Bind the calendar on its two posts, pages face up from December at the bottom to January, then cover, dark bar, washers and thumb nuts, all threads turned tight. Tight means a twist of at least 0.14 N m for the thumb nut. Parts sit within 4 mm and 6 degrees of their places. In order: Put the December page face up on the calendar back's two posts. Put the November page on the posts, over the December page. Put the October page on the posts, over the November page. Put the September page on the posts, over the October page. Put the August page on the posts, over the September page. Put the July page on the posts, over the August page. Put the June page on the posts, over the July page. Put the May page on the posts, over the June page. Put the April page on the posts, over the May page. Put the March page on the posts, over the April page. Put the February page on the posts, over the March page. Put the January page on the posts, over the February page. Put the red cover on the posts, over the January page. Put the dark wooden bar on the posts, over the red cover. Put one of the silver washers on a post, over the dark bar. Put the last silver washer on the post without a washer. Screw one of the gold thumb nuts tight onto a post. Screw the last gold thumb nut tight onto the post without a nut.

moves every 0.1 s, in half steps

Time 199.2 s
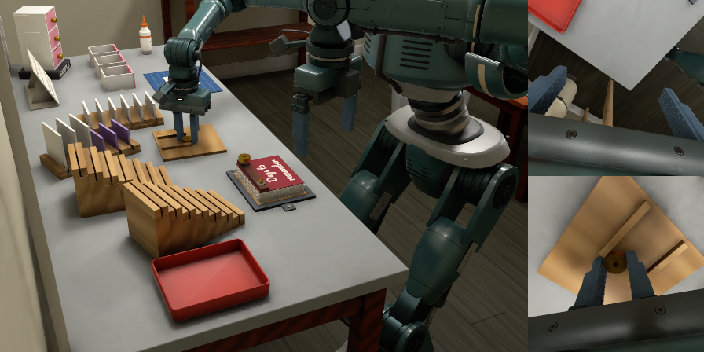C530 R455663569500600500404500529025e480592639 L524609463500600499567501574110e594555436

hold
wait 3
R501486498
R502470494500496500500
R510454482500486500500
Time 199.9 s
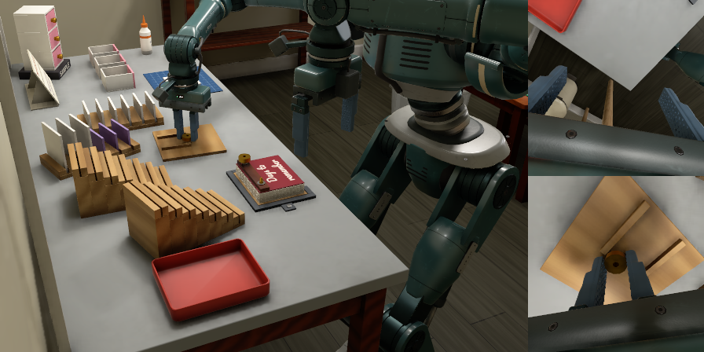C530 R455660568500600500404500528025e480592639 L524609463500600499567501574110e594555436

R520446470500474500500
R528444458500464500500
R531446455500460500500
R532446451500460500500
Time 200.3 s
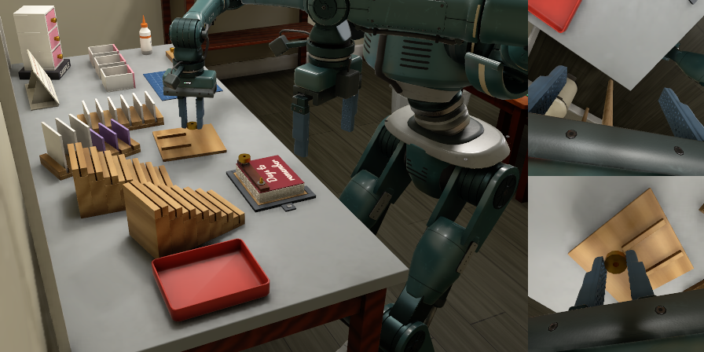C530 R460649561500600500400500505025e478590635 L524609463500600499567501574110e594555436

R532446451501460498500
R532448451501460498500e479480458
R532452449500460500500
R535458448500460500500
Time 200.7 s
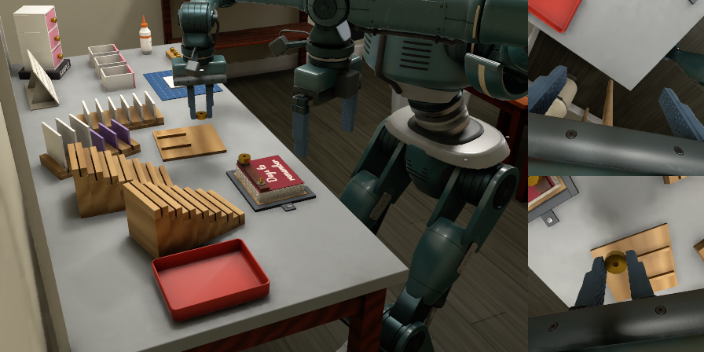C530 R467638551500600500403500477025e474586626 L524609463500600499567501574110e594555436

R536460444501458498500
R537464440501458498500
R537468440498460499500
R540470439498460499500
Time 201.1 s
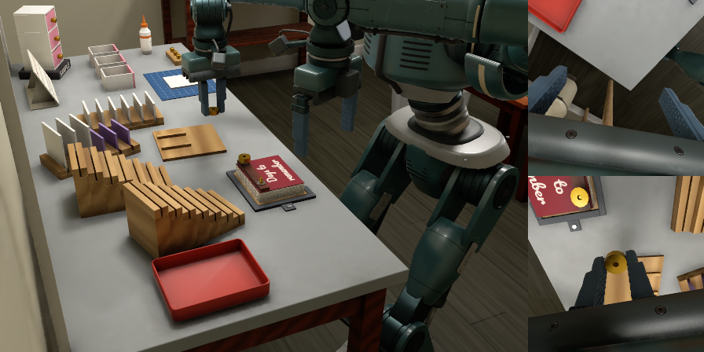C530 R475631539500600500414500449025e470584614 L524609463500600499567501574110e594555436

R540472439500460500500
R540472439500460500500
R540474439500460500500
R536480444500460500500
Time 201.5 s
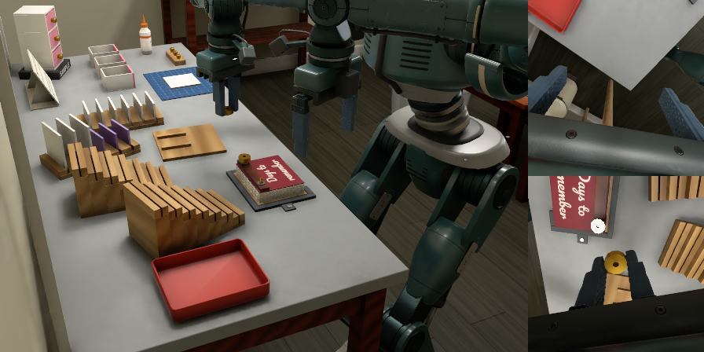C530 R484625526500600500432500426025e468581600 L524609463500600499567501574110e594555436

R535488448500460500500
R531504453498460499500
R528520458499460497500
R521542467501460498500
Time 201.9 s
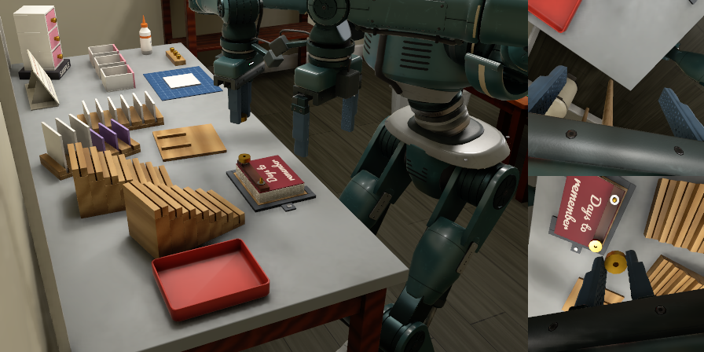C530 R490625517500600500457500410025e469582589 L524609463500600499567501574110e594555436

R517556474500460500500e502522473
R515566479500460500500e502522480
R512570483500460500500e504526480
R509572484500462500500e505538485
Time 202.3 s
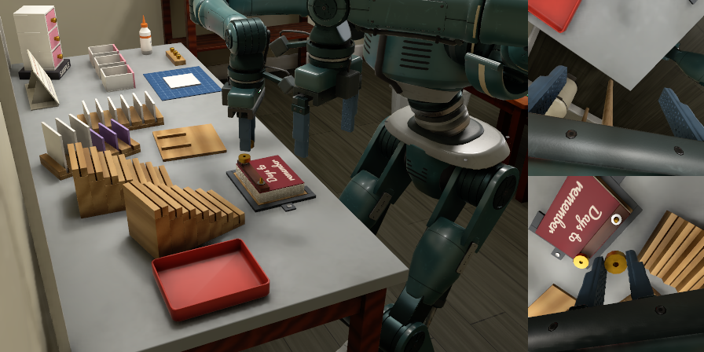C530 R493636512500600500481500402025e470587584 L524609463500600499567501574110e594555436

R509564484500466500500e505532485
R510550488500474500500
R506536494500482500500
R503516497498490499500
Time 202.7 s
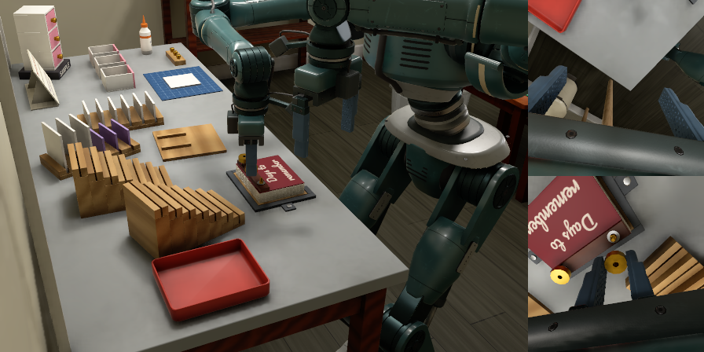C530 R495649509500600500504500400025e470592581 L524609463500600499567501574110e594555436

hold
hold
hold
R513502500
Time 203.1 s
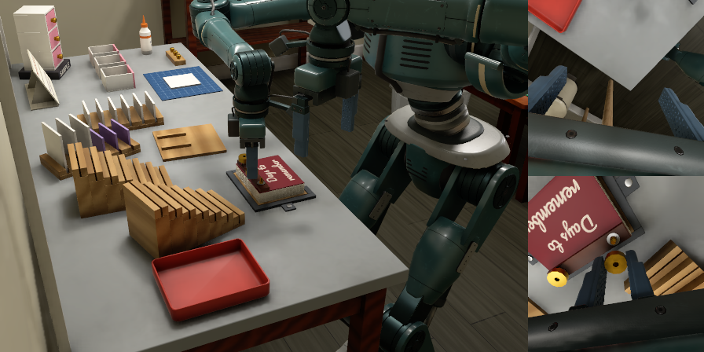C530 R495650509501600500506500400025e470593581 L524609463500600499567501574110e594555436

R525506499
R525506499
R513502500
R504502499
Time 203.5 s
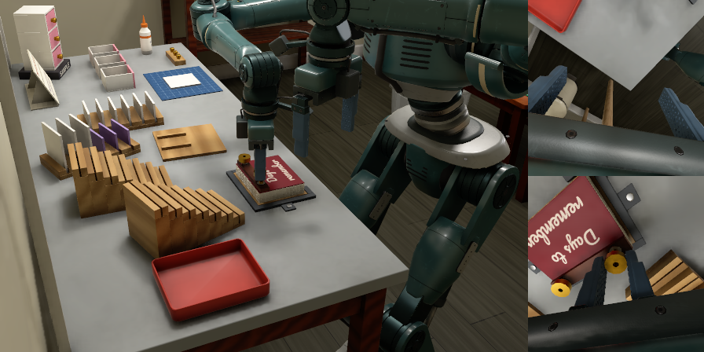C530 R499651509501600500506500400025e471593580 L524609463500600499567501574110e594555436

R502506501
R502510501
R500512500
R500512500
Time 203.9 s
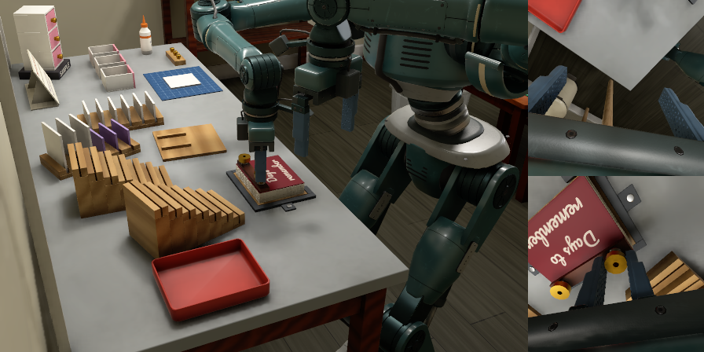C530 R500652509500600500506500400025e471594580 L524608464500600499567501574110e594555436

R500514500
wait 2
R500502500
R496494501
R484488499
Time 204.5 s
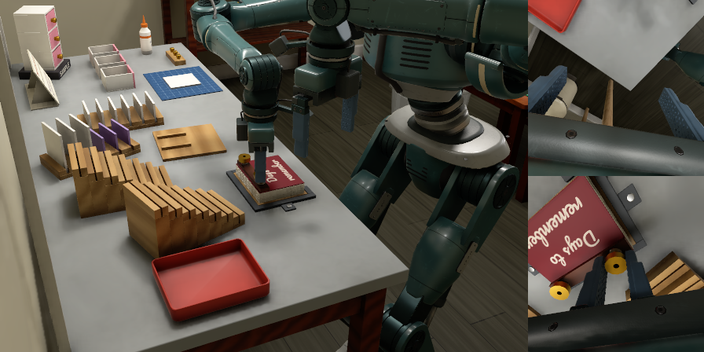C530 R499652509501600500506500400023e471594580 L524609463500600499567501574110e594555436

R473484498
R477490499
R487496500
hold
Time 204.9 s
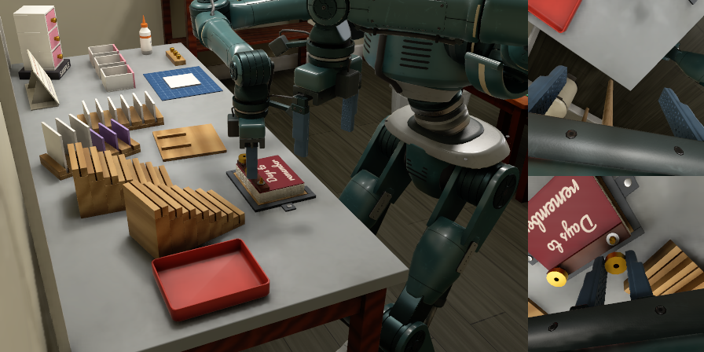C530 R495650509501600500506500400023e471593581 L524609463500600499567501574110e594555436

hold
hold
R515502500
R527506500
R527506500
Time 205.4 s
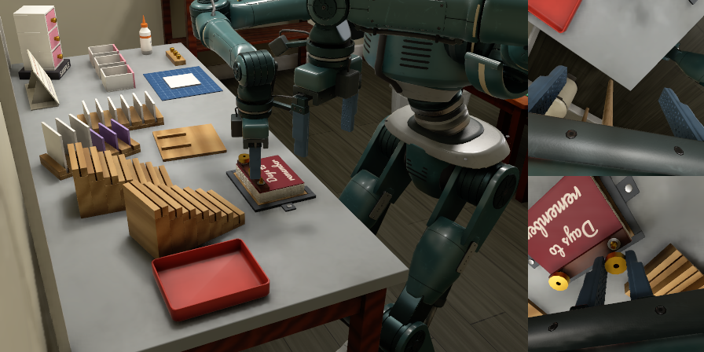C530 R498650509501600500506500400023e471593580 L524609463500600499567501574110e594555436

R515504500
R506504500
R504508501
R502510501
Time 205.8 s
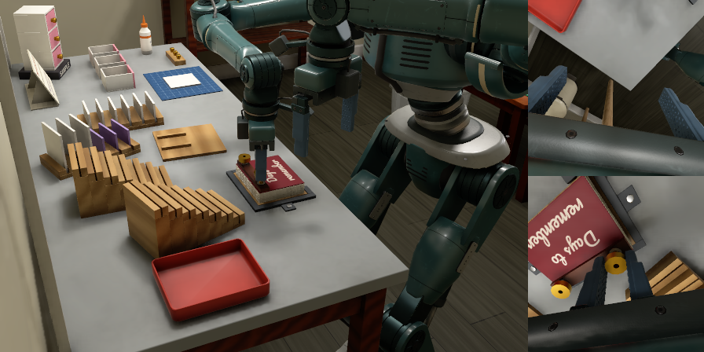C530 R500652509501600500506500400023e471594579 L524609463500600499567501574110e594555436

R500512500
R500510500
R500506500
hold
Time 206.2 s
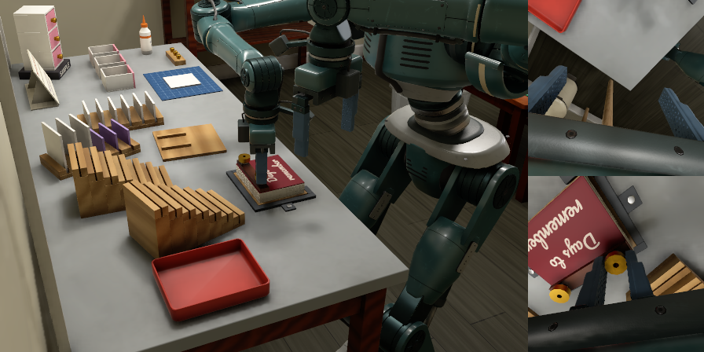C530 R500653509500600500506500400024e471594580 L524608464500600499567501574110e594555436

R498506499
hold
hold
R498506499502542501500
R498506499499584502500
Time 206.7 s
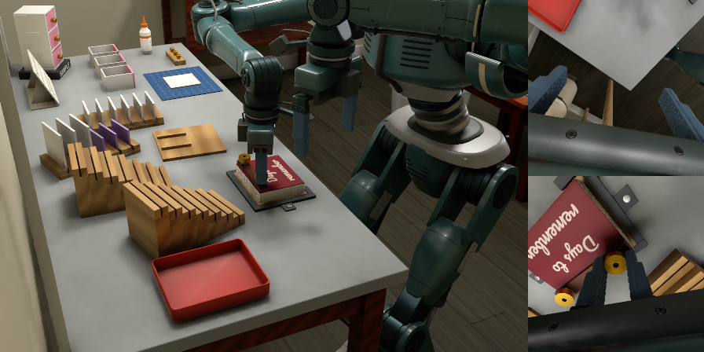C530 R500653509500600500487500401023e471595579 L524609464500600499567501574110e594555436

R499506497499604502500
R499506497499606502500
R497506497499608502500
R497506497497608501500
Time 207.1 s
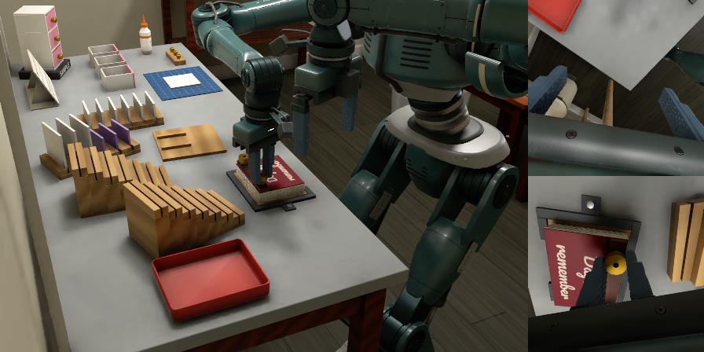C530 R500653509500600500423501436023e471597579 L524608464500600499567501574110e594555436

R497506497497610501500
R497506497497608501500
R497506497499608502500
R497506497499608502500
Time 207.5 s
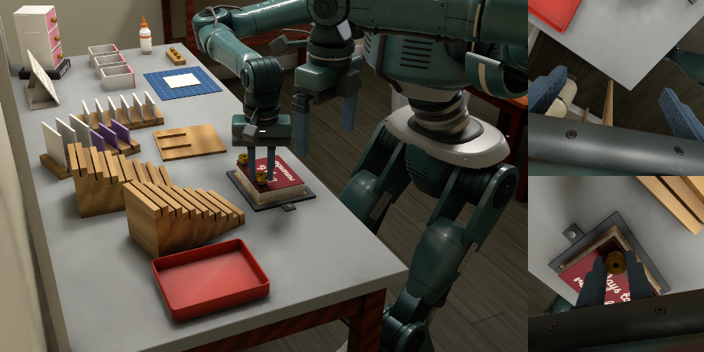C530 R500653509501600500400501498023e472599579 L524608464500600499567501574110e594555436

R494506498499606504500e501508503
R494506498499608504500
R494506498499610504500
R494506498499610504500
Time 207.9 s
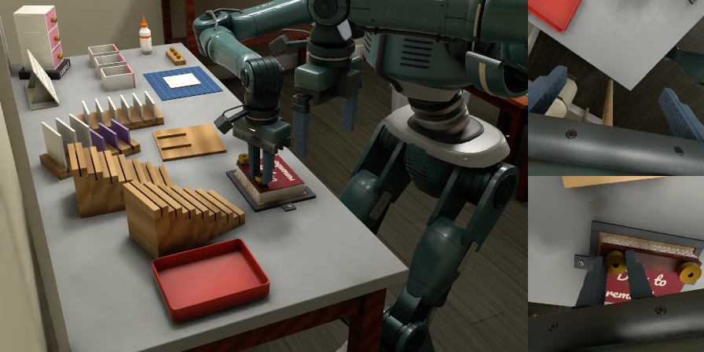C530 R500653509501600500433500574023e472601580 L524608464500600499567501574110e594554436

R494506498499608504500
R494506500499608502500
R496506501499608502500
R496506501499608504500
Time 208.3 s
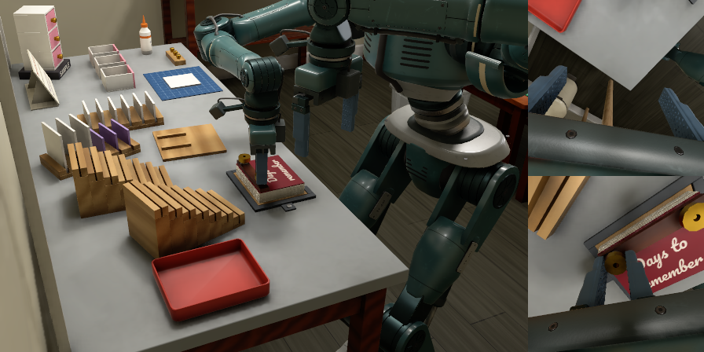C530 R500653509501600500493500600023e473605580 L524609463500600499567501574110e594554436

R496506501499608504500e502510501
R496506501499610502500
R496506501499610502500
R496506501499594502510
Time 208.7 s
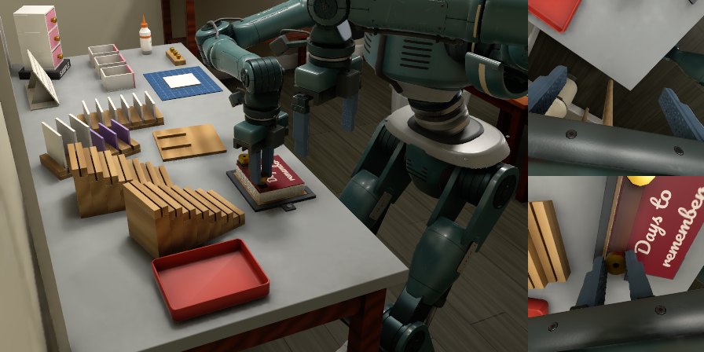C530 R500653509500600500564500577023e474607580 L524609463500600499567501574110e594555436

R496506501499518502508
R497504501500438500500
R500500500500394500500
R500498500501384498500
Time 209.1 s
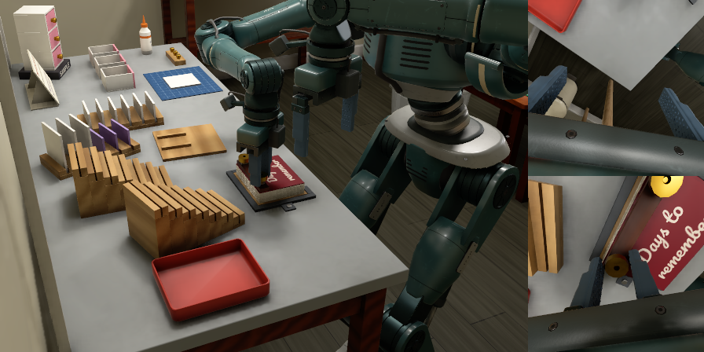C530 R500654509500600500544500590031e473606580 L524609463500600499567501574110e594555436

R500500500503384499500
R500498500500384500500
R500500500500382500500
R500500500501382498500
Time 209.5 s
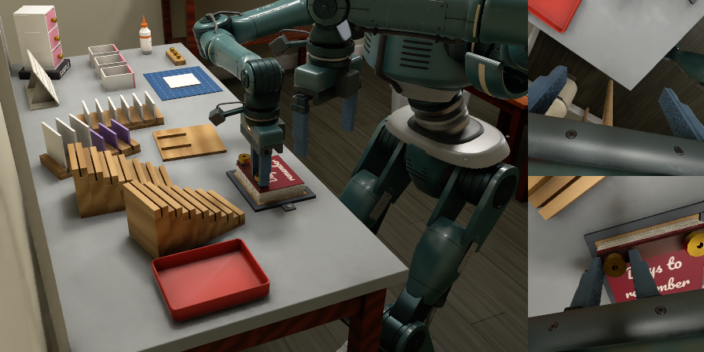C530 R500654509500600500463500593031e472603580 L524609463500600499567501574110e594555436

R500500500503384499500
R501498498501382498500
R500498500500382500500
R500500500500384500500
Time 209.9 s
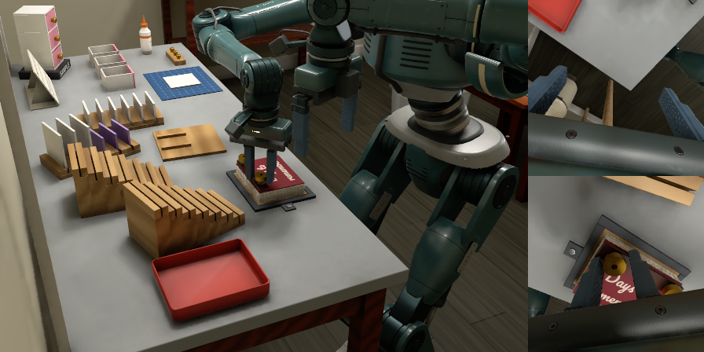C530 R500654509500600500403500525031e472600580 L524609463500600499567501574110e594555436

R500500500501384498500
R500500500503384499500
R500498500500384500500
R501498498501382498500
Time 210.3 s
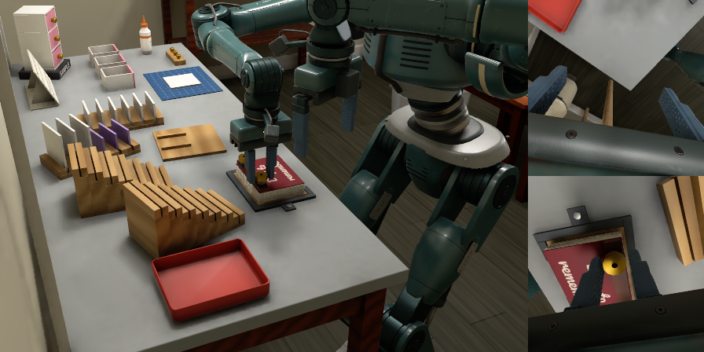C530 R500654509500600500411500455031e471598580 L524609463500600499567501574110e594555436

R500500500501382498500
R500500500502384501500
R500500500500384500500
R503498499501382498500
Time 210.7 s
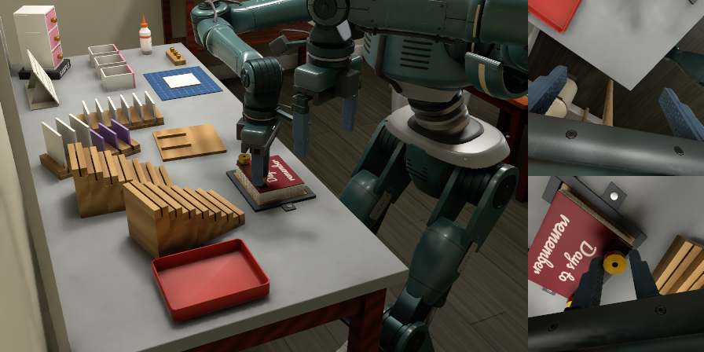C530 R500653509500600500474500403031e471596579 L524609463500600499567501574110e594555436

R500500500503384499500
R500500500502384501500
R500500500501382498500
R500498500501382498500
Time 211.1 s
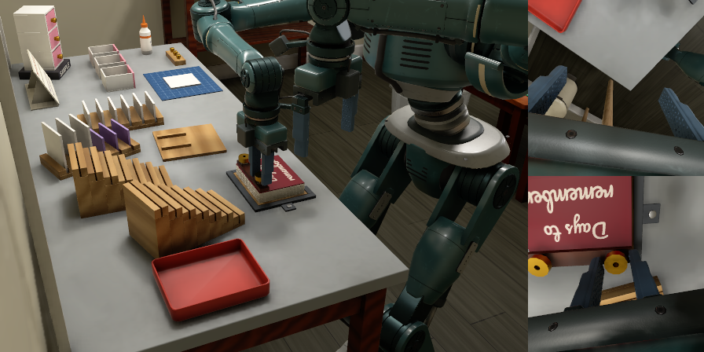C530 R500653509500600500563500422031e471594579 L524609463500600499567501574110e594555436

R500500500501384498500
R500500500502382501500
R500500500502384501500
R500498500500390500500
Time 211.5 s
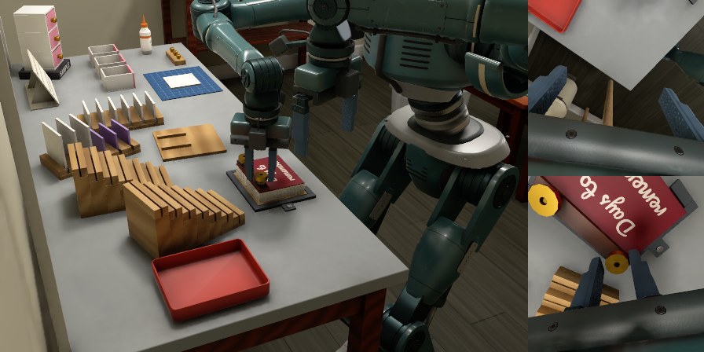C530 R500653509500600500600500494031e471592579 L524609463500600499567501574110e594555436

R500500500501430498500
hold
R500500500500496500500
R500500500500500500483
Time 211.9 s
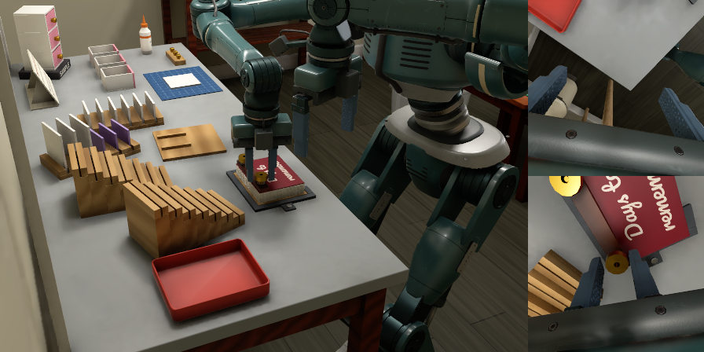C530 R500653509500600500599500516031e471592579 L524609463500600499567501574110e594555436

hold
hold
hold
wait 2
R498500499499546502500
